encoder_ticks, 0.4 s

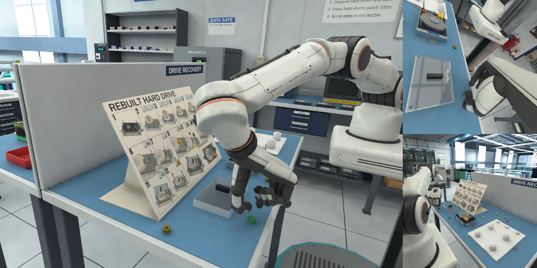R joints -64 69 40 -45 135 139, 331 555 23, 2 1 -100, -57 -82 -2, 5, tips 24 47 155, 25 86 156, 9 61 105, -14 57 94, -30 56 84. Torso joints 590. Base. Camera 218 1053 369, 45 -84 -31, -88 -48 4
1316,2832,2504,1532,3584,3626,5,24,47,155,25,86,156,9,61,105,-14,57,94,-30,56,84,590,0,0,2048

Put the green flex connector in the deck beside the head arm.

1321,2857,2465,1560,3584,3665,6,24,48,155,25,86,156,9,61,105,-14,57,94,-30,56,85,590,0,0,2048
